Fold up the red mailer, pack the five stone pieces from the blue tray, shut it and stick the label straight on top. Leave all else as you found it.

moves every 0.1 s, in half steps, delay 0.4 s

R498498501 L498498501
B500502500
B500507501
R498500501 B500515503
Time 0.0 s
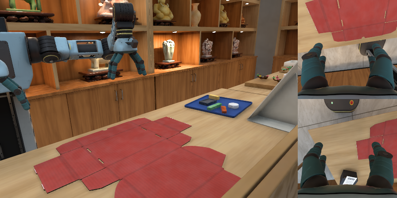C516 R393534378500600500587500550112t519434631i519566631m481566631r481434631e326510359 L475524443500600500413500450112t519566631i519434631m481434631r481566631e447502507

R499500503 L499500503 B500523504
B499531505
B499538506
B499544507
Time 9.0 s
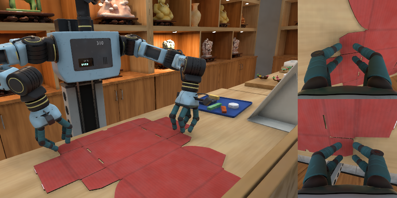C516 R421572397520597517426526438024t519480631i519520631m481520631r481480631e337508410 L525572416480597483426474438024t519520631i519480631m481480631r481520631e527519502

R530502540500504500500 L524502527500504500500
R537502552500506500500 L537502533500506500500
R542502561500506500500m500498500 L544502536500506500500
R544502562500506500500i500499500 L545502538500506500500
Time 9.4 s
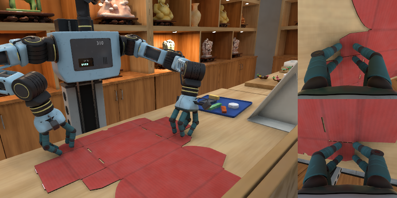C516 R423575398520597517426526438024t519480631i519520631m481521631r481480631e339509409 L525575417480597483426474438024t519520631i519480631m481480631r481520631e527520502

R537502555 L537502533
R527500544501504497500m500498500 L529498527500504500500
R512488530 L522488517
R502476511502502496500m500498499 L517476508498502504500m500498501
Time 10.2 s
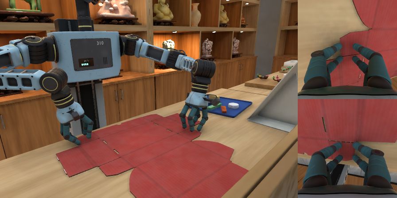C516 R433573412521597515423526442024t519480631i519520631m481520631r481480631e345513406 L536574426479597484423474442024t519520631i519480631m481480631r481520631e531519510

R566490393520500471500 L520488509464500548500
R566490393520500471500 L518490510465500546500
R566492393519502470500 L511496507475500532500
R566492393519502470500 L505502504
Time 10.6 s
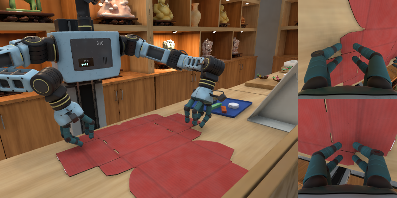C516 R439571402530592523426538445024t519480631i519520631m481520631r481480631e347513405 L539570426463589473429454447024t519520631i519480631m481479631r481520631e532520513

R564492392519502470500
R561492398518502472500
R544500430513502480500
R525504468
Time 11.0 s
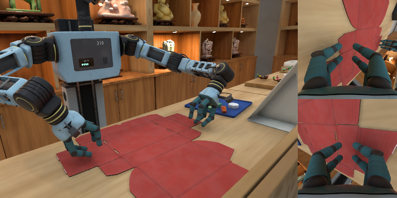C516 R453569381546581536435558452024t519480631i519520631m481520631r481480631e362518402 L541568427444571458443430458024t519520631i519480631m481480631r481520631e532524515

R507506493
hold
hold
L498500501
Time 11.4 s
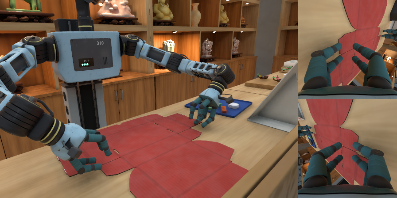C516 R461568368556571543443570458024t519480631i519520631m481520631r481480631e377520401 L541569427444571458443430458024t519520631i519480631m481480631r481520631e532524516

hold
hold
hold
hold
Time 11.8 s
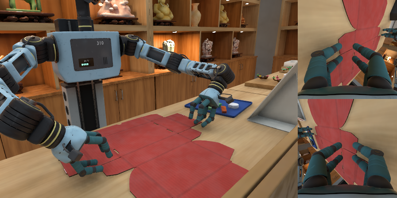C516 R461569367557571542443571458024t519480631i519520631m481520631r481480631e379521401 L541569427444571458443430458024t519520631i519480631m481480631r481520631e532524516

R497498502 L497498502
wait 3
R497498499 L496500498
R498502497 L497502495
R500512496 L496514493
R502524499 L494524494
R502526503 L493526497
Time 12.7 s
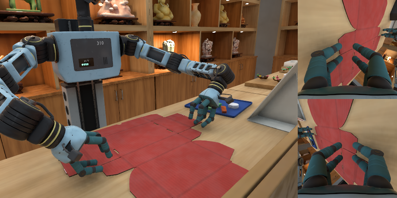C516 R461569367556571542443571458024t519480631i519520631m481520631r481480631e379521401 L541569427444571458443430458024t519520631i519480631m481480631r481520631e532524516

R503520505 L494520499
R504510507 L493510500
R505502508 L491502496
R508500509 L488500496
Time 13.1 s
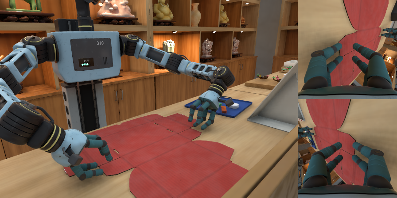C516 R461572366556571543443571458024t519480631i519520631m481520631r481480631e380521401 L540572425443571458443430458024t519520631i519480631m481480631r481520631e531525514

R509498511i500501500 L486498492m500499500
R508492509 L490492495
R505482508 L491484496
R507472507 L491474496
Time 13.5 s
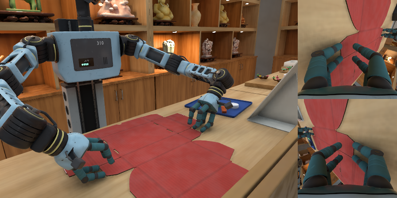C516 R462573367556571542443571458023t519480631i519519631m481520631r481480631e381522401 L539573425444571458443430458023t519520631i519480631m481481631r481520631e530526513

R508462509i500498500 L490462495m500502499
R514450515i500497500m500496500 L482448490i500503499
R523442521i500495500 L473440484i500505499m500504499
R536438532i500494499m500494499 L460436473i500506499m500506499
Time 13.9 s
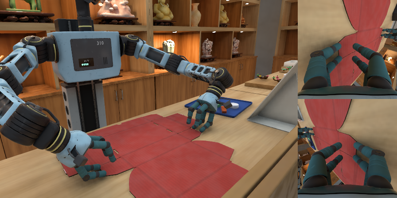C516 R463572368556571542443570458026t519480631i519523631m481523631r481480631e381522401 L538572424444572458442430457026t519520631i519477632m481477632r481520631e530526513

R551440541i500493499m500493499 L446440463498500504500i500507499m500507499
R566454553m500493499 L430452452i500507499m500507499
R575470560i500496500m500496500 L420470444
R579492562i500500501 L416492441
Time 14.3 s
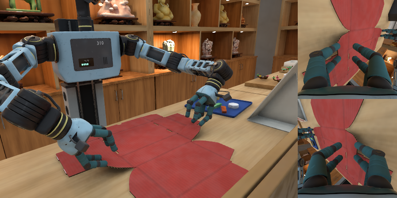C516 R466562370556572541442570458027t519480631i519523632m481523632r481480631e379519400 L536562422445572458442431457027t519520631i519476631m481476631r481520631e532523514

R579510562i500503501m500503501 L419510442i500497501m500497501
R574530558i500505501m500504501e547510511 L425530448m500496502
R562546551i500506502m500505502 L435546456500500500500i500495502m500494502
R543556535496500505500i500507502m500506502 L455558469504500495500i500494502m500494502
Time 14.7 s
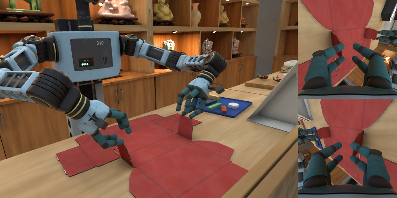C516 R476556377556571542443570458018t519480631i519514630m481514630r481480631e382517400 L526556415444571458443430458018t519520631i519486629m481486629r481520631e531521511

R523560521490500511500i500507501m500505501 L472560482509500488500i500494502m500494502
R509554511488500515500i500505501 L487554494511498484500i500495501m500498501
R500540504489500512500m500501500 L497540502509498485500m500499500
R486500492495500503500 L513498513502500496500i500497500
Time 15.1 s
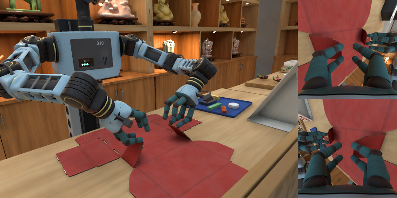C516 R489562387556572542442570458022t519480631i519518631m481518631r481480631e391519402 L513562405444571459443430457021t519520631i519483631m481482631r481520631e526524503

R468458480503500493500i500502500 L529458524494500506500
R450430465509500488500 L547430537490500514500
R434424459512500485500i500501500 L558426551490500514500i500499500
R414432460i500499500 L563432571492500510500i500501500
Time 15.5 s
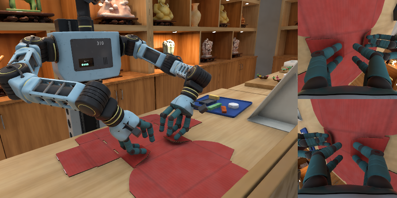C516 R489570388551577538438563454025t519480631i519521632m481520631r481480631e394520403 L512570405449577462438437454025t519520631i519479631m481480631r481520631e524525501

R397444470i500498500 L559444591i500502500
R386468503 L530468609
R384494537 L498492621
R384512563 L473512627
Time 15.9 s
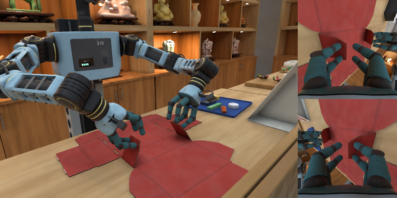C516 R480558381556572541443570457026t519480631i519522632m481520631r481480631e384518400 L521558412445572458443430457026t519520631i519478631m481480631r481520631e530523509

R387522575 L461522630
R389526579 L458526630
R389528579 L455528629
R392530579 L454530627
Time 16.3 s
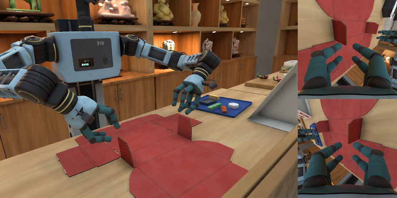C516 R461555384557571541443570457025t519480631i519521632m481520631r481480631e363517401 L524555431445571457443430458024t519520631i519479631m481480631r481520631e535523529

R395536582 L452536624
R410552582 L448550610
R426564579 L448564594
R455560556 L458560561
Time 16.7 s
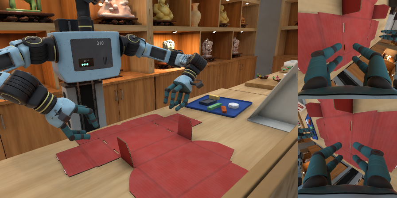C516 R442560397557571541443570457025t519480631i519521632m481520631r481480631e342514408 L517560452445571456443430458024t519520631i519479631m481480631r481520631e535520552

R480546532 L476546529
R494530513 L489530509501502502500
R500520504 L496520500
L498510501
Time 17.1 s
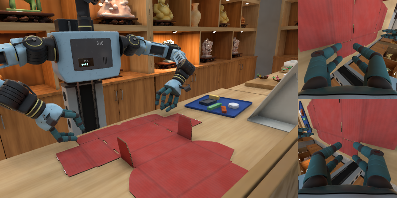C516 R429569409557571542443571458025t519480631i519521632m481520631r481480631e331508416 L508569468444571457443429458024t519520631i519479631m481480631r481520631e532511566

hold
hold
hold
Li500499500
